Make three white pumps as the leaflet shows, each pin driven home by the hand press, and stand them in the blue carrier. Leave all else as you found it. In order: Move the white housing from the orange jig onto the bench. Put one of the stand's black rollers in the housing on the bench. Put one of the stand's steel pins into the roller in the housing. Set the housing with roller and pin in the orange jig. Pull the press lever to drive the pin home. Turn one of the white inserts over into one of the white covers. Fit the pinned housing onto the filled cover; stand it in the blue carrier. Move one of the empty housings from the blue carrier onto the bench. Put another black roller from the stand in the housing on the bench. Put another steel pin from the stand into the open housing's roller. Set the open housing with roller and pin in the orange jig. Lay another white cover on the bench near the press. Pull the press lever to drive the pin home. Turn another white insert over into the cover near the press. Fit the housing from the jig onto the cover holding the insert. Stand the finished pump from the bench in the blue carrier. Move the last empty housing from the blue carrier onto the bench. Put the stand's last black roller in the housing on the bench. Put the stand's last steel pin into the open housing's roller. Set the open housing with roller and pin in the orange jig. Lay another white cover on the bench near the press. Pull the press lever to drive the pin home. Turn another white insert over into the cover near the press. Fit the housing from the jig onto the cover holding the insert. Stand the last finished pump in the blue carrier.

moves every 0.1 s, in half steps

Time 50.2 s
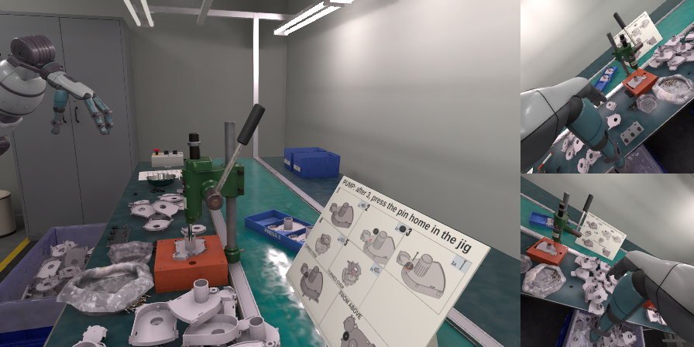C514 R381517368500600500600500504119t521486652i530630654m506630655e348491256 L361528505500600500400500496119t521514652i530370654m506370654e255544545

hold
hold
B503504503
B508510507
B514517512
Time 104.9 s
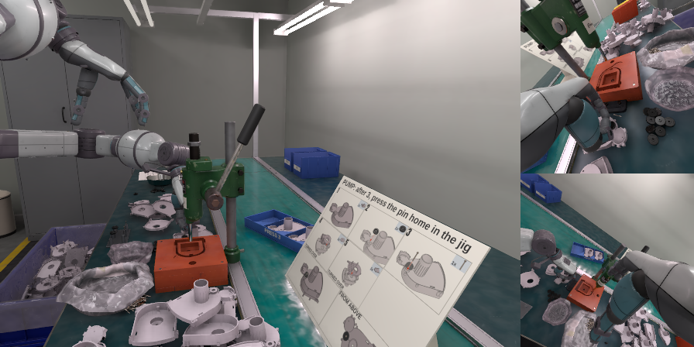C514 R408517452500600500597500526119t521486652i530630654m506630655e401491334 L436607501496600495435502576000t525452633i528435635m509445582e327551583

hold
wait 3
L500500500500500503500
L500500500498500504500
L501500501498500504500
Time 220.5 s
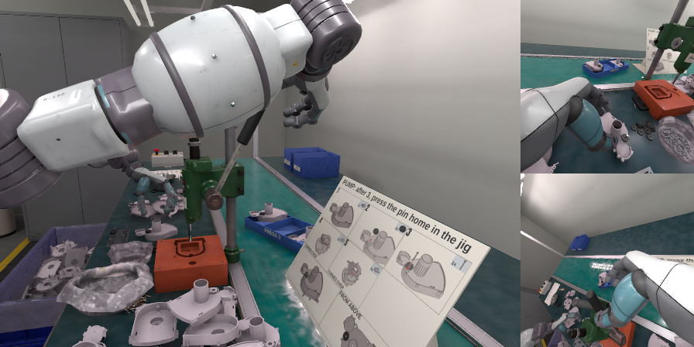C514 R503510430436542564577536553072t522512653i530604655m506605655e415519356 L406599525515578439403499476052t522479653i534407654m509406654e268546598

hold
hold
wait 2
L505514487t500497500i500503500m500503500e511500500
L508528476t500495500i500505500m500505500e520506501
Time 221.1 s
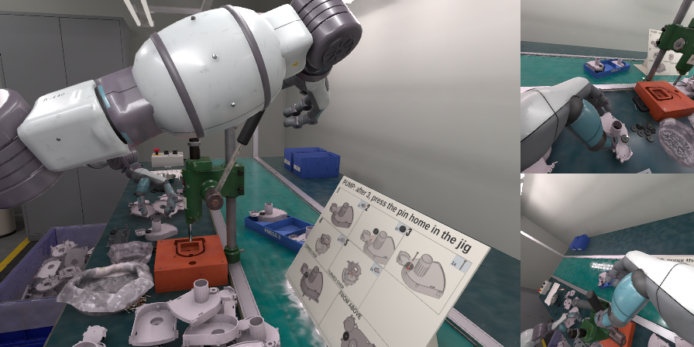C514 R503510430436542564577536553072t522512653i530604655m506605655e415519356 L407600525515577439403499475051t522478653i534407654m509407654e269546598

L509534472e524510499
L506530478t500499500i500501500m500501500
L505526479t500495500i500502500m500502500
L503524480t500498500i500501500m500501500
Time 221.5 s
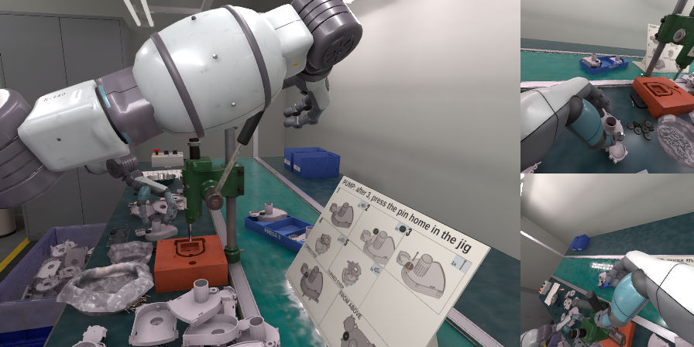C514 R504510430436542564577536553072t522512653i530604655m506605655e415519356 L408605520515577438403499475043t522474653i534410654m509411654e273549598

L503516489t500497500i500502500m500502500
Lt500501500i500499500m500499500
L500502500i500499500m500499500
hold
hold
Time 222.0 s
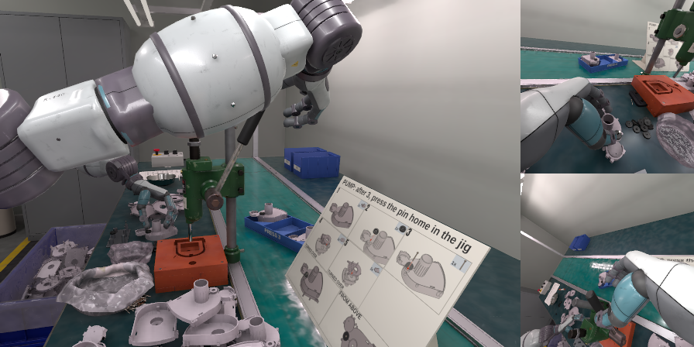C514 R503510430436542564577536553072t522512653i530604655m506605655e415519356 L409608518515577439403499475041t522473653i534411654m509411654e274550598

Lt500496500i500503500m500503500
Lt500493500i500507500m500507500
Lt500490500i500510500m500510500
Lt500489500i500510500m500511500
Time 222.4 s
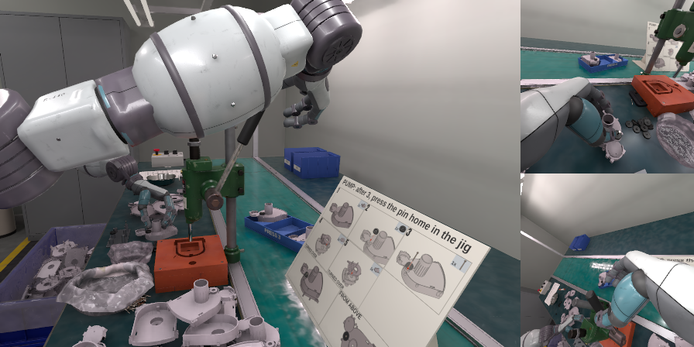C514 R503510430436542564577536553072t522512653i530604655m506605655e415519356 L409608518515577439403499475025t522465653i534419655m509420654e274550598

L500500500t500498500i500501500m500500499
Lt500494498i499500499m500500499
Lt501489496i499502498m499503498
Lt500494498i499502499m500503499
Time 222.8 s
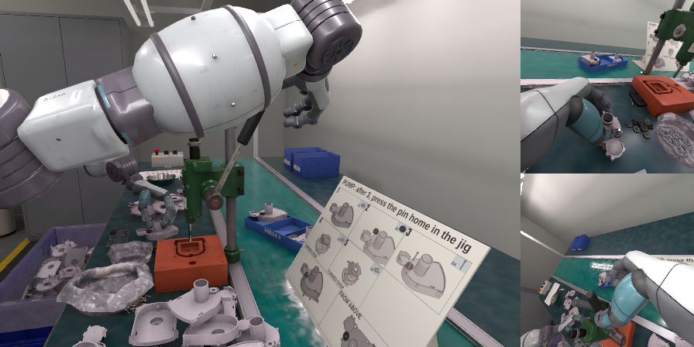C514 R503510430436542564577536553072t522512653i530604655m506605655e415519356 L409608518515577439403499475022t522462653i533420654m509419654e274550598

Lt500493498i500503499m500504498
Lt500491497i500504499m500505498
L503488497499498499500t501490497i500505499
L507464490500494497500t501488497i499507499m499508498
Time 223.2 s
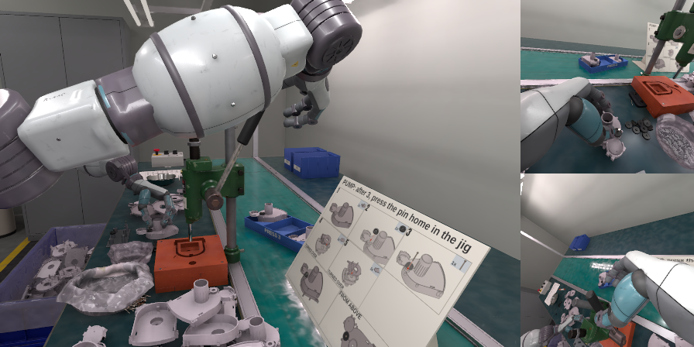C514 R503510430436542564577536553072t522512653i530604655m506605655e415519356 L409607518516577438403500474021t522462652i534421654m509420653e274550598

L518448472502486496500
L533448447504474496500t500488497
L545456428504466493500t500485496i499507498m500508497
L548458417505462490500t501483495i499508498m500509497e600536483
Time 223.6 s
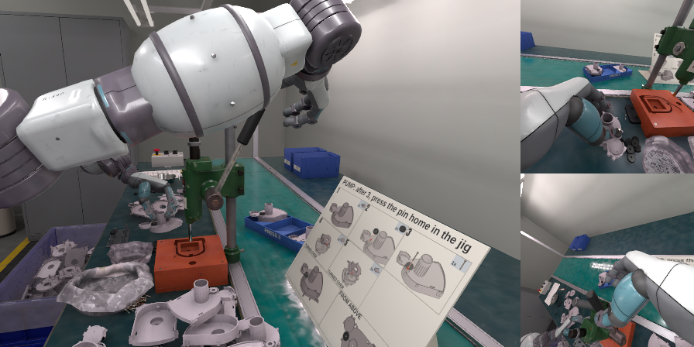C514 R503510429436542564577536553072t522512653i530604655m506605655e415519356 L416597508530578444410504457020t522462652i533422654m509421654e282552597

L547458409505462490500t501481494i499509497m500510496e620538475
L543456405506462489500t501480494e638540463
L537456402507462490500t501479494i499509497m500511496e653546447
L533458401507462490500e660542434
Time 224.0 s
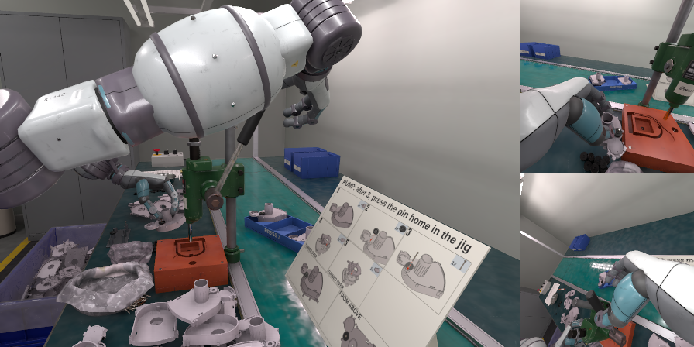C514 R503510430436542564577536553072t522512653i530604655m506605655e415519356 L425588490548577457424511435019t522461653i534423654m509421654e307560590

L530466403506462492500e664538417
L525474407506460492500e661534406
L521484414506460492500e652532393
L518496420507462490500e638532387
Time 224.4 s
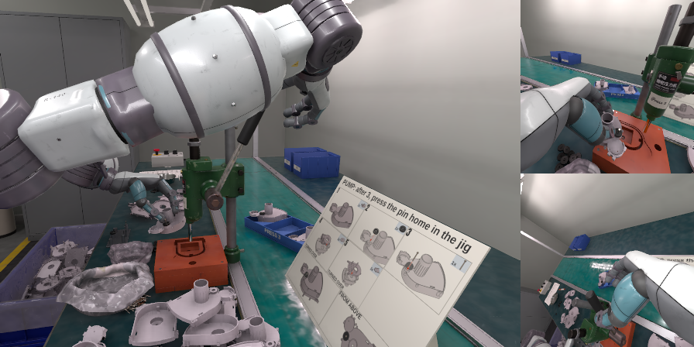C514 R504510430436542564577536553072t522512653i530604655m506605655e415519356 L430584474561575474445517418019t522461653i534423654m509421654e338567573

L522512427506462492500e621534383
L532530437506464492500e601534389
L540536452506472495500e575528405
L542532466506484495500e547518436
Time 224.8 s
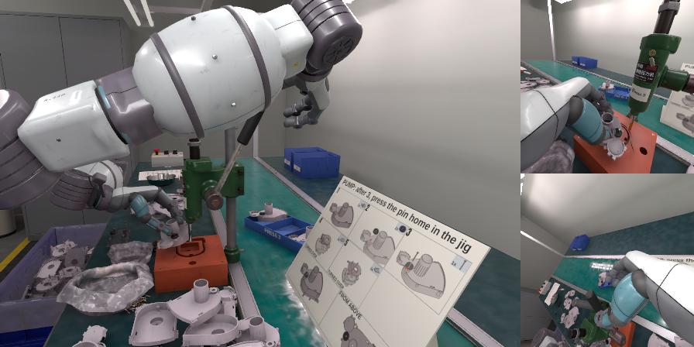C514 R504510429436542564577536553072t522512653i530604655m506605655e415519356 L437589463569572491465523409019t522461653i534423654m509421654e358574552

L533518483504492496500t501482494i498508498m499510496
L517506495t500485496i499506498m499509497
L504502499t500487496m499508497
Li499506498
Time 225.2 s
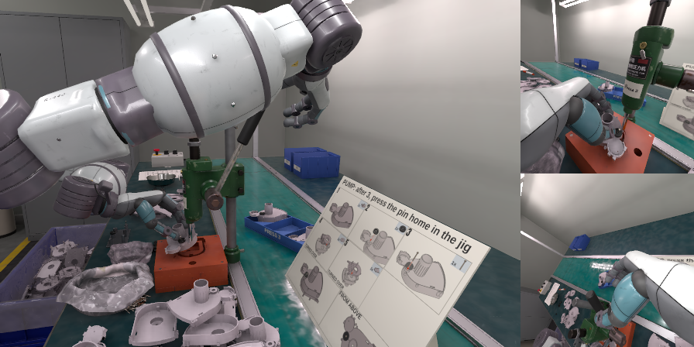C514 R503510430436542564577536553072t522512653i530604655m506605655e415519356 L441590462570571493467524409020t522462653i534422654m509421654e361575547

Lt500486496
hold
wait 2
Rt500503500i500498500m500496500 L503504497505506506500
Rt500505500i500496500m500494500 L507508496508510512500
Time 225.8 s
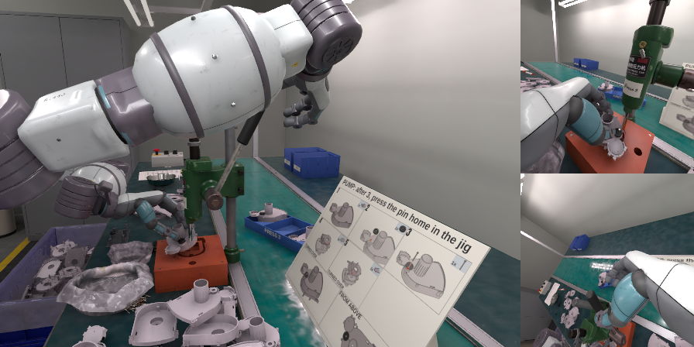C514 R503510430436542564577536553071t522512653i530604655m506604655e415519356 L441591462569572493465525410020t522462653i534422654m508421654e361574547

Rt500505500 L510508496508510512500
Rt500504500i500496500m500495500 L511506498505506509500
Rt500504500i500495500 L516502499503504506500
Rt500505499i500496499m500497499 L520500501
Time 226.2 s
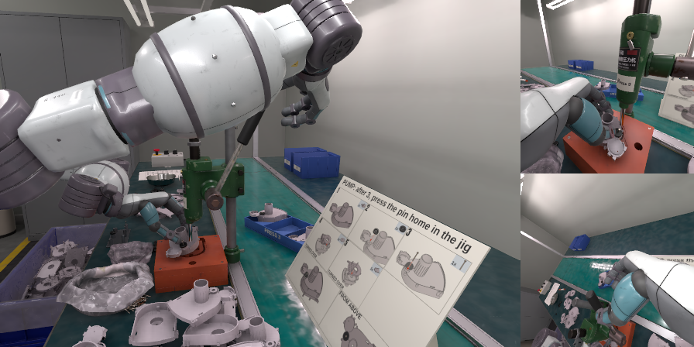C514 R503510430436542564577536553059t522518653i530598655m506597655e415519356 L443592461564577493459526413020t522462653i534422654m508421654e362573547

Rt499500500i500499500m500499500 L518500502e504492496
Rt500501500i500498500m500499500 L514502500
Rt500499500i500499500m500501500 L507504499
L501508499
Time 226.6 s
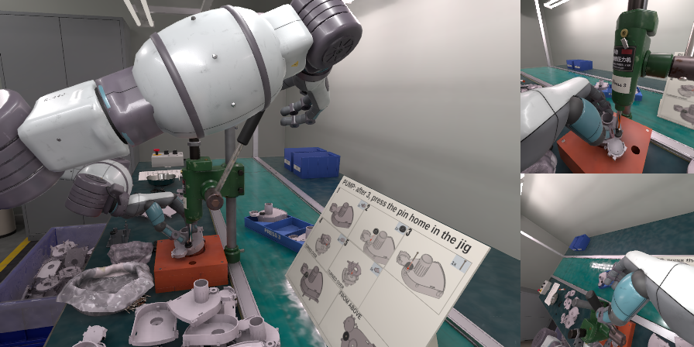C514 R503510430436542564577536553055t522520653i530595655m506596655e415519356 L446592461564577493459526413020t522462653i534422654m508421654e362572547

Ri500501500 L500508500
Ri500501500
hold
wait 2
L500504503497500503500
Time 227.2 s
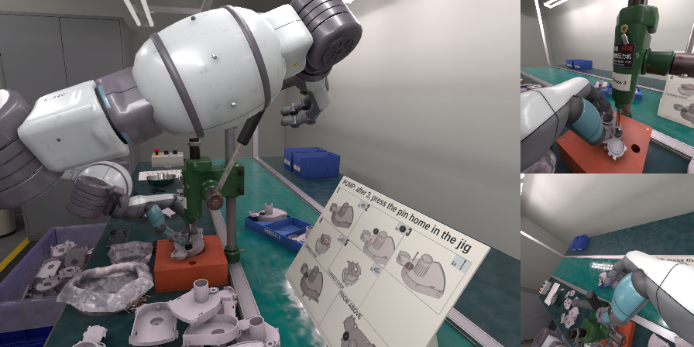C514 R503510430436542564577536553056t522520653i530596655m506597655e415519356 L446593461564577493459526413020t522462653i534422654m508421654e362573547

L503508506493500507500
L507510510484500512500
L508510512478500515500
L508508512480500514500t499485496m500509497e485508514
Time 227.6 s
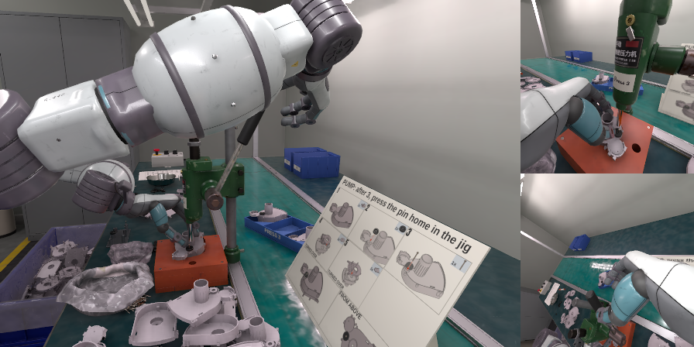C514 R503510429436542564577536553056t522520653i530596655m506597655e415519356 L447595463558580486457515411020t522462653i534422654m508421654e360575549

L505506509486500511500t500483495i499507498m500510497e490502512
L504506507488500508500t499486496i499506499m500508497
L503508509491500505500
L503508506493500504500
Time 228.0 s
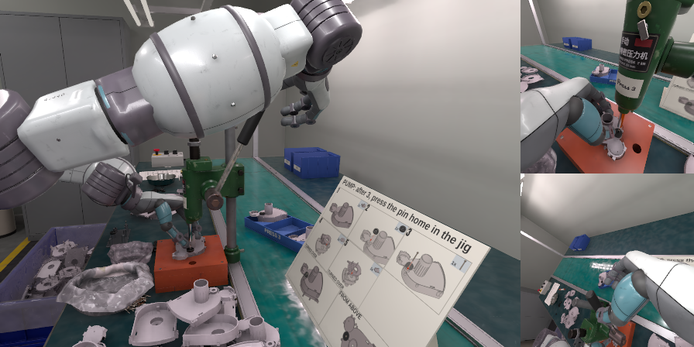C514 R503510429436542564577536553056t522520653i530596655m506597655e415519356 L447597464553582478457504410020t522462653i534422654m509421654e358576551

L501510504496500504500
Lt500485496i499506498
Lt499486496
Lt500484495i499507498m500509497
Lt500481494m500510496
Lt500479493i499509497m499511495
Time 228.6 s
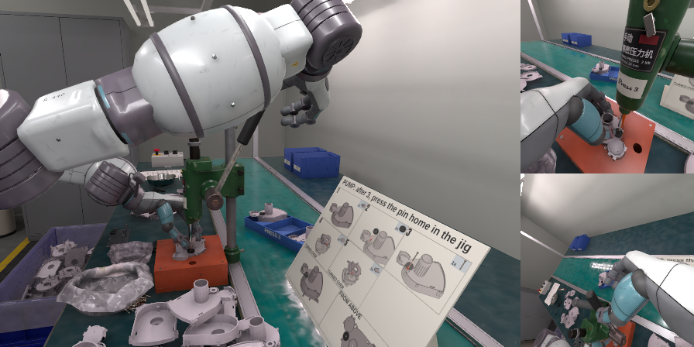C514 R503510429436542564577536553056t522520653i530596655m506597655e415519356 L448598464552582476457501410019t522462653i534423654m509421654e357577551

hold
Lm499511496
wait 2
Lt500489497i499504499m500505498
L500500503t499500500i500501500m500500499
L497498503t500501500i500499500m500499500
hold
L497498503t500500499i500499500m500499500
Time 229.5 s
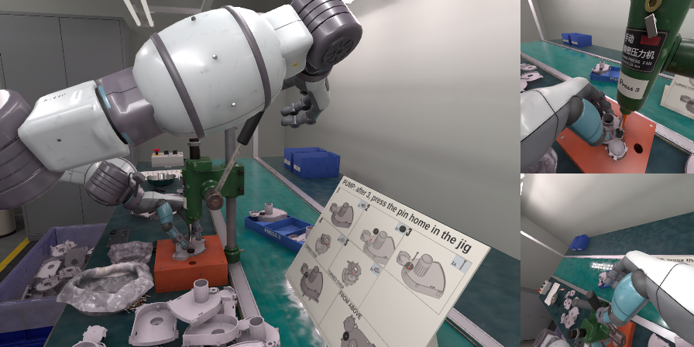C514 R504510430436542564577536553056t522520653i530596655m506597655e415519356 L447598464551582477457501410023t522465653i534421654m509420654e357577551

L499496501i500499500m500498500
L499494501t500504500i500495500m500495500
L496490501t500509501i499489500m500491501
L483472508t500512501i499488500m500489501
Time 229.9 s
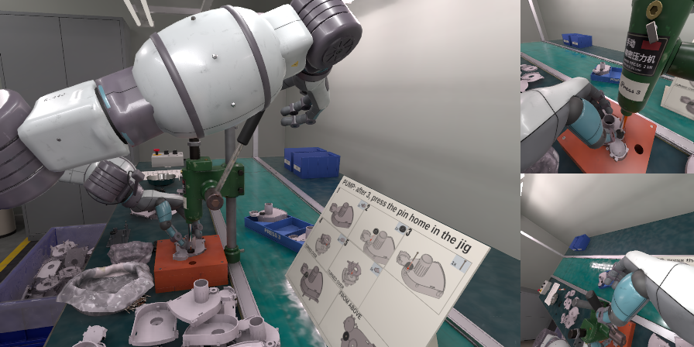C514 R503510430436542564577536553056t522520653i530596655m506597655e415519356 L446596465552582477457502410038t522471653i534413654m509413654e357577551

L467452517t500511500i500488500m500489500e492476521
L456442538500496503500t500511500i500490500m500489500e483468535
L453448561498490507500t500511500i500490500m500489500e473470542
L452460583498486513500t500511500i500490500m500489500e462474550
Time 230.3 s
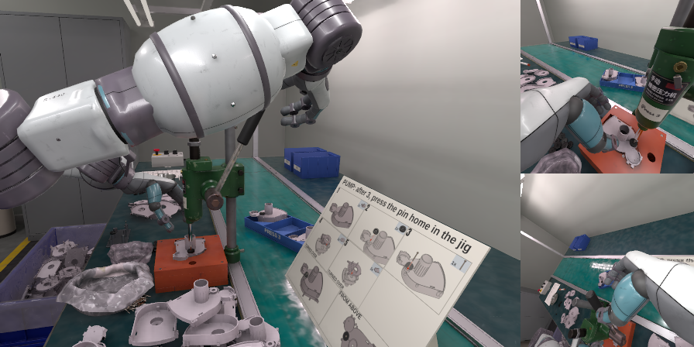C514 R503510429436542564577536553056t522520653i530596655m506597655e415519356 L438586474551583478461500408066t522485653i534399654m509398655e354572557

L456472599500482514500t500511500i500489500m500489500e456460558
L457482609501482516500t500509500i500490500m500491500e448426571
L460488612501480516500i500494500e442396576
L461490613501480516500e437402570
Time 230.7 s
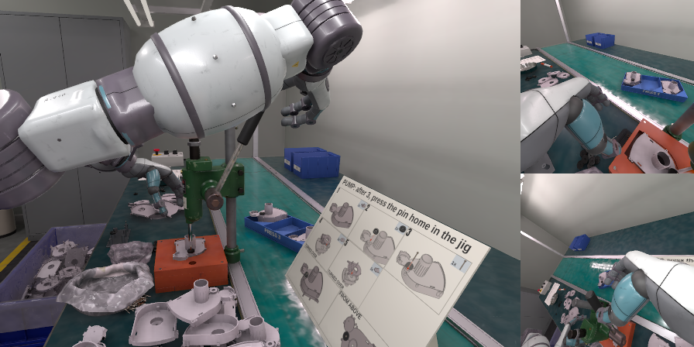C514 R504510430436542564577536553056t522520653i530596655m506597655e415519356 L429583495545588485473497404087t522495653i534388655m509388654e343559571

L461492613499480517500e432414564
L463496612499480517500e432440553
L464498613499480517500e432464545
L467500614501480516500e431468540
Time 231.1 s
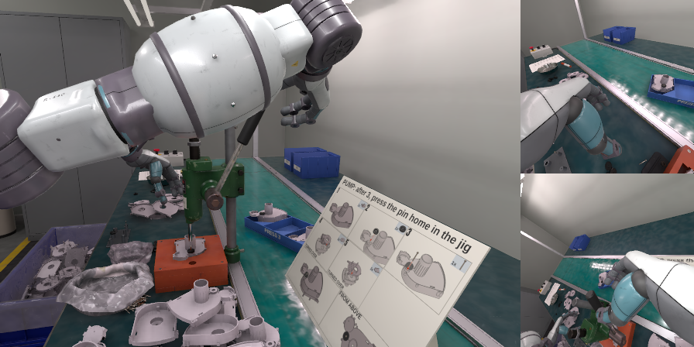C514 R503510429436542564577536553056t522520653i530596655m506597655e415519356 L421582518537592490487494401087t522496653i534388655m509388654e329546582

L467502614501480516500e431460537
L467502614501480516500e437466532
L465506612501480516500e437484529
L467508614501480516500e438496525
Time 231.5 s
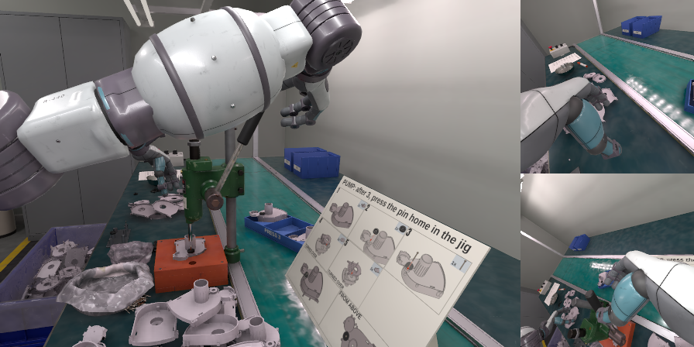C514 R503510429436542564577536553056t522520653i530596655m506597655e415520356 L414583541528596494501494400087t522496653i534388655m509388654e316541590

L470506614501480516500e441494522
L467514614501480516500e450498517
L468514612501478516500e454498516
L468514612501478516500e457498513
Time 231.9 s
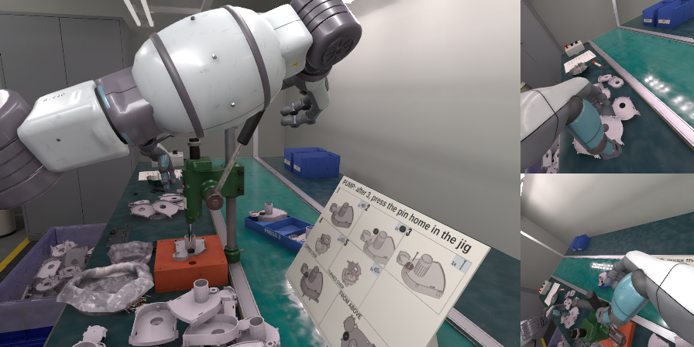C514 R503510430436542564577536553056t522520653i530596655m506597655e415519356 L408586563519598497516494401087t522496653i534388655m509388654e305540593

L468518612501480516500e459498511
L470522614502480514500e464500509
L471526612502480514500e473502506
L471530609502480514500e477506505
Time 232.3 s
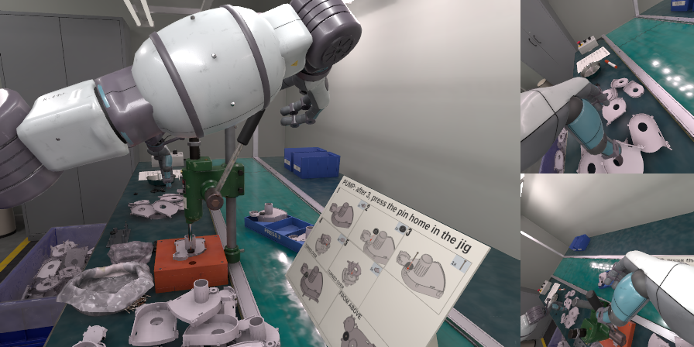C514 R503510430436542564577536553056t522520653i530596655m506597655e415519356 L401590586508600499530497405087t522496653i534388655m509388654e297540595

L470534605500480514500e481508504
L473538591501482513500e489508502
L479540572501486510500e493508501
L490528539503492506500
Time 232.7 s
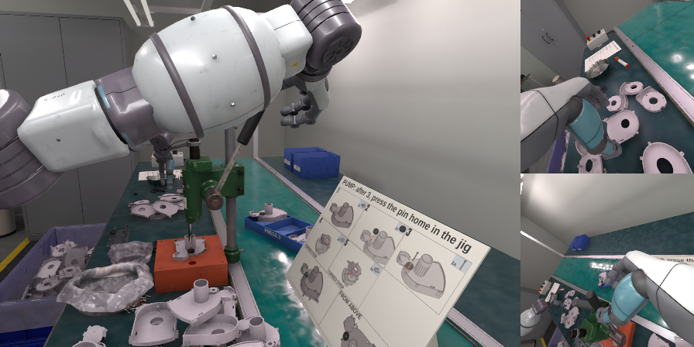C514 R503510430436542564577536553056t522520653i530596655m506597655e415519356 L396598603500600499541499409087t522496653i534388655m509388654e295541596

hold
hold
L500498497
hold
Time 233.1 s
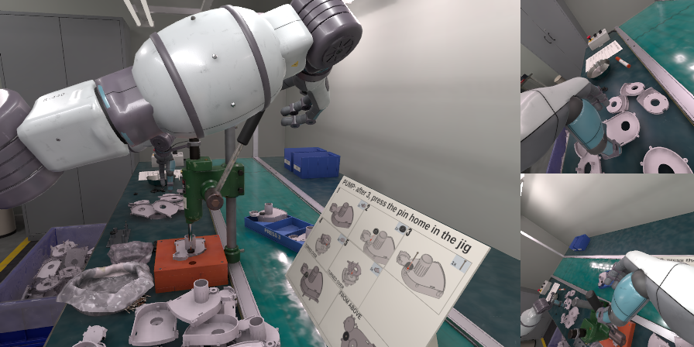C514 R503510429436542564577536553056t522520653i530596655m506597655e415519356 L396598604500600500541500409087t522496653i534388655m509388654e295542596

hold
R484510518 L501522499
R466522532 L501544499
R461528537 L501554499
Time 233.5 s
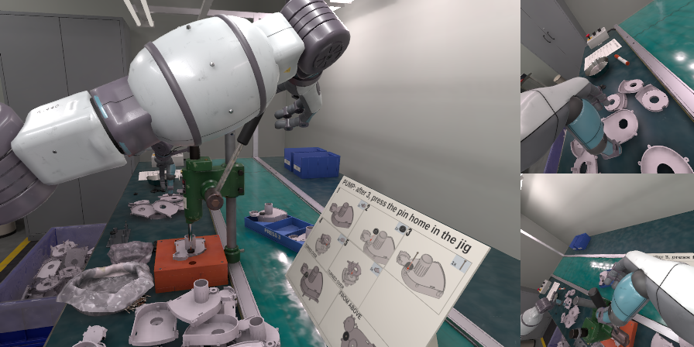C514 R499513434436543564577536553056t522520653i530596655m506597655e415523351 L396604604500600500541500409087t522496653i534388655m509388654e295543596

R464526534e493534455 L501544501
R465522536 L501538501e504510499
R466520532 L499536501e504504499
R478510521 L500522500
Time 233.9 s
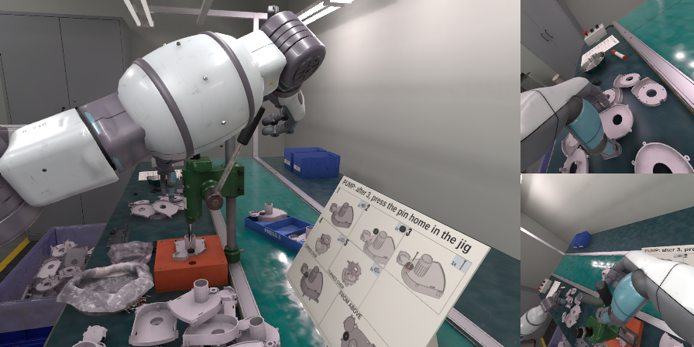C514 R493517440436542564577536553056t522519653i530596655m506597655e414529344 L396611604500600500541500409087t522496653i534388655m509388654e296545595

hold
hold
hold
L500500500
Rt500503500i500496500m500496500 Lt500497500i500504500m500503500
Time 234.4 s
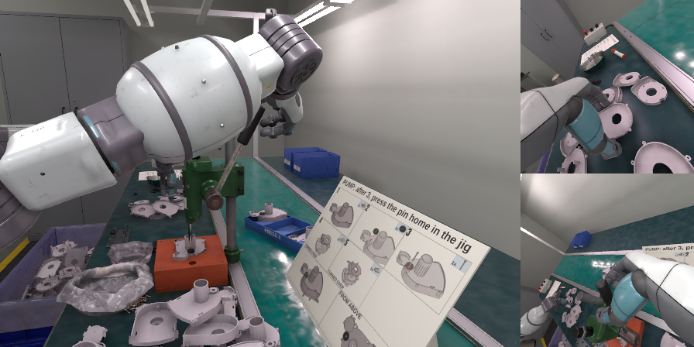C514 R492517440436542564577536553056t522520653i530596655m506596655e413530343 L396612604500600500541500409087t522496653i534388655m509388654e295545595

Rt500507500i500493500m500493500 Lt500493500i500507500m500507500
Rt500510500i500490500m500490500 Lt500490500i500510500m500510500
Rt500511500i500490500m500490500 Lt500489500i500510500m500511500
Rt500510500i500490500m500489500 Lt500502500i500501500m500505500
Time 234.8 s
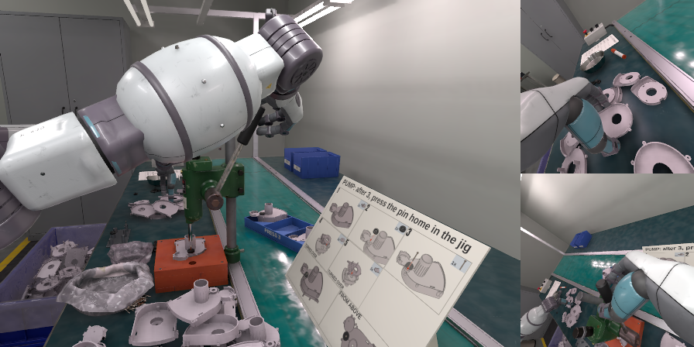C514 R492517440436542564577536553036t522529653i530586655m506586655e413530343 L396612604500600500541500409072t522489653i534397655m509397655e295545595

Rt500509500i500495500m500495500 Lt500497500i500501500m500500499
Rt500502500i500500499m500495500 Lt500491500i499502500m500501499
Rt500502500i500501499m500500499 Lt500486499i499505500m500503499
Rt499500500i500499500m500499500 Lt500489500
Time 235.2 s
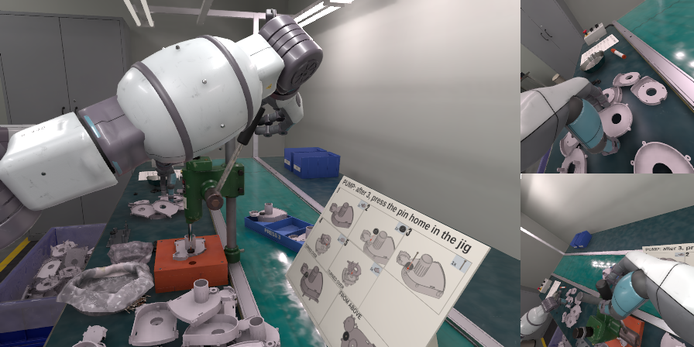C514 R492517441436542564577536553026t522536653i530584654m506581655e414530343 L396612604500600500541500409070t521487653i533397655m509396654e295545595

Rt500504499i500494499m500498499 Lt501489499i500508499m500507499
Rt501512497i500489498m500494498 Lt501489499
Rt502519494i500485496m500492497 Li500508500
Rt502519494i499485496 Lt501488499i500506500
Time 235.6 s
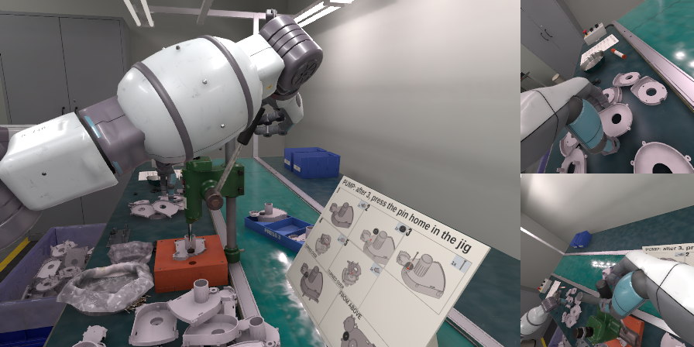C514 R492517441436542564577536553019t522540652i530581654m505578654e414530343 L396612604500600500541500409067t521486653i534399654m509398654e295545595

Rt502519494i499485496m501493498
hold
hold
R487494495502500493500 L500488500
R469484491505500485500 L499468499
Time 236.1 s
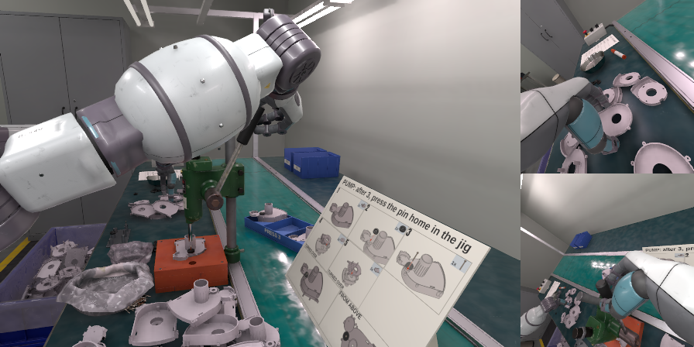C514 R492517440437544564578534553019t522540652i530581655m506578654e413530342 L396611604500600500541500409067t522486653i534399655m509398654e295545595

R445474486506500475500 L502452493499504499500
R427470481510500466500 L505450485499510499500
R416474478510500461500 L509456472497522497500
R414480479511500462500 L517462459496532496500
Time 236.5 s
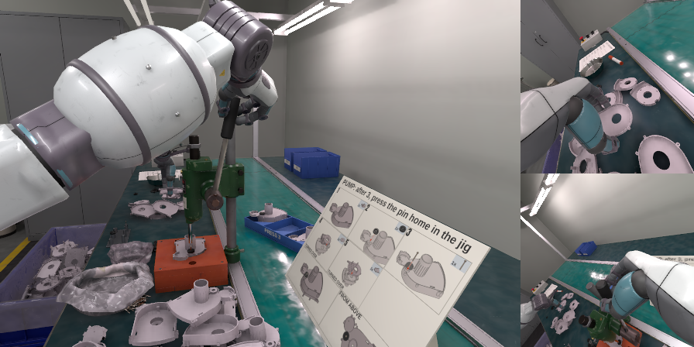C514 R480513438447553567583515554019t521540652i530580655m506579654e407535326 L397603601501600499535499406066t522486653i534399655m509398654e294543596

R420488479510498466500 L521466450495538494500
R427494481509498469500e457520425 L523472446493540496500e489486502
R431500482508498471500 L522476444496540496500e489488502
R433504484507498472500 L522476441496540496500e489492502
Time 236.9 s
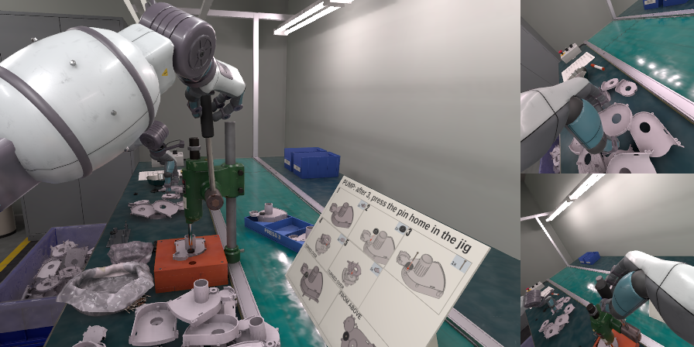C514 R465512434462560570584490554019t521540652i530580655m506579654e398539310 L402596589503600495505495400066t522486653i534399655m509398654e292541596

R434508482507498472500 L519478438496540493500e489494502
R435512484508498473500 L520480437496540493500e489494502
R433518484508498473500 L520484437497540494500e493496501
R430522484508498473500 L519480435497540494500e497496500
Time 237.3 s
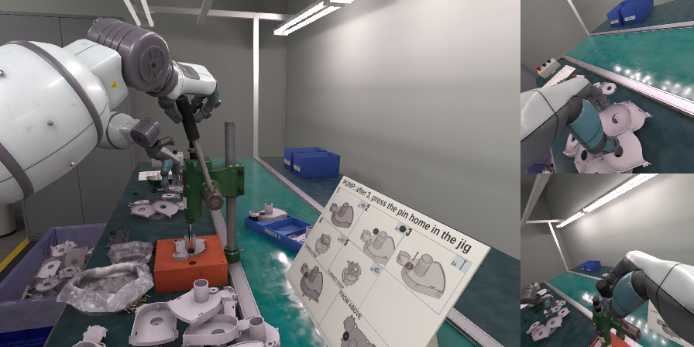C514 R455514432475563573580470553019t521542652i530582655m506581654e389543298 L407593576505600492477493403066t522486653i534399655m509398654e290540597

R430528484507498472500 L516486433497540494500e497498500
R434532485505498473500i499483495m500489497 L516488430500540494500e499500501
R438532487505496476500 L519490430500540494500e503498500
R444534490505496479500 L519494430500540494500
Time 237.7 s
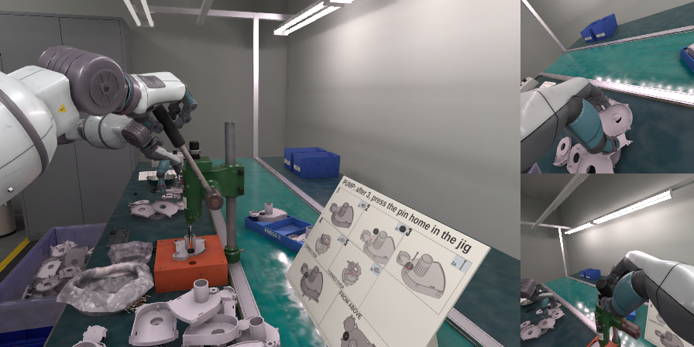C514 R445518429488564576572453551019t521543651i530583655m505583655e379546288 L411591563506599490450494413066t522486653i534399655m509398654e291540597

R452532493503496483500 L519494427500540494500
R458532493503496486500 L519498424502540496500
R465530495502496490500 L521500423503540497500
R466530496502498490500 L524502423504540496500e526500495
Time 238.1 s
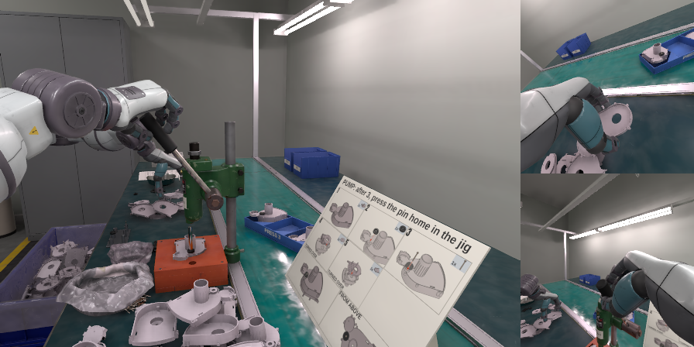C514 R439522428495562578566443549019t521544651i530584656m505584655e372548282 L415591548505599491428497430066t522486653i534399655m509398654e294541596

R466532496502498490500 L524506420504540496500e531500492
R465534495502496490500 L525510419506540497500e540502490
R470530498499496493500 L528516419506540500500
L532520415506540500500
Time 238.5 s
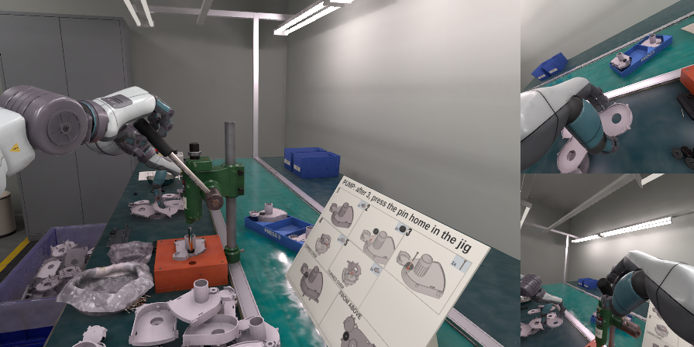C514 R436525427501561579561437548019t522548650i530588656m504587656e367548279 L421593532504600494412500453066t522486653i534399655m509398654e302541594

L535524415507540502500
R484520504 L538534415507540502500e567510475
L536542422508536503500
L532544434507532502500
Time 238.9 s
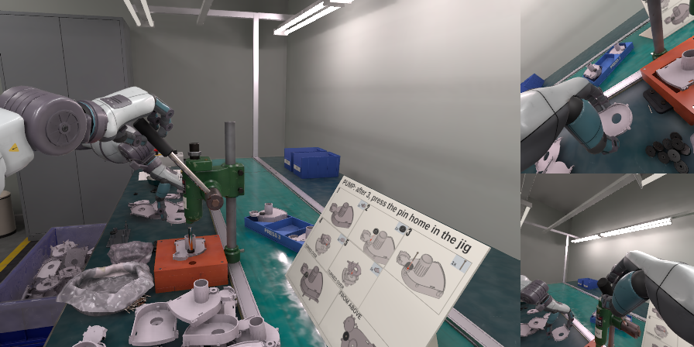C514 R436525426501561579561437548019t522549650i530588656m504588656e366548278 L428601516500600499402500478066t522486653i534399655m509398654e315543590

L520538454504522502500
L509518478
hold
hold
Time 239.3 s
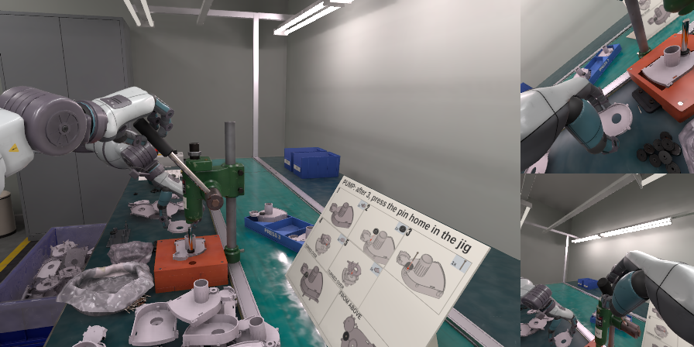C514 R436525426501561579561437547019t522549650i530589656m504588656e366548278 L430604511500600500401500485066t522486653i534399655m509398654e320546587

hold
hold
hold
hold
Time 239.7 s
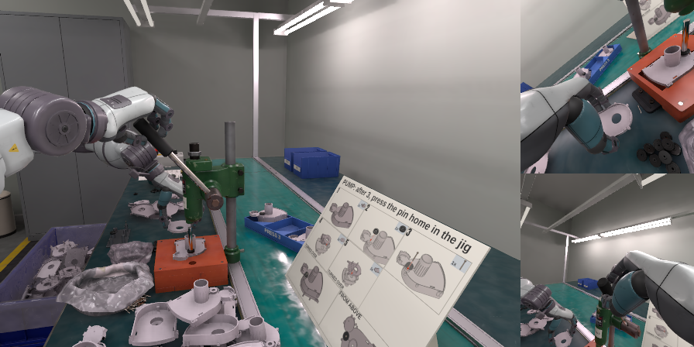C514 R436525426501561579561437547019t522549650i530588656m504588656e366548278 L430604511500600500401500485066t522486653i534399655m509398654e320546587

hold
hold
R501504507494496514500 L494510500497502491500t502490500i499506500m499505500
R519488512492496527500 L492522500496502484500
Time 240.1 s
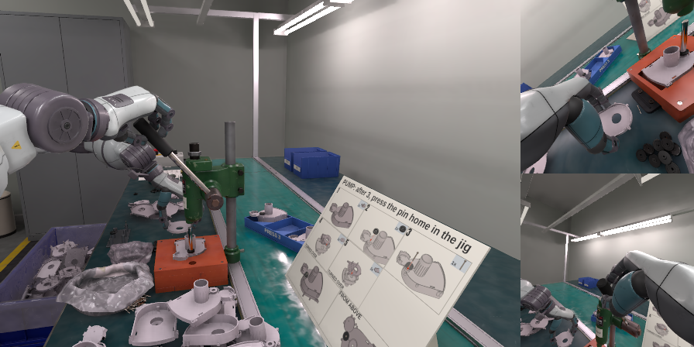C514 R437524427498562579563440549019t522545651i530585656m505585655e367548279 L430606511503600499401503485067t522486653i534399655m509399654e319546588

R541472517489496535500m502484496 L490528501496502484500
R559462519489498538500t502517494i500484495m501489497e572486559 L496524501498500489500
R569462521490498539500i500486495m501491497e574480565 L499524501497500494500
R570468519492498541500 L500522500
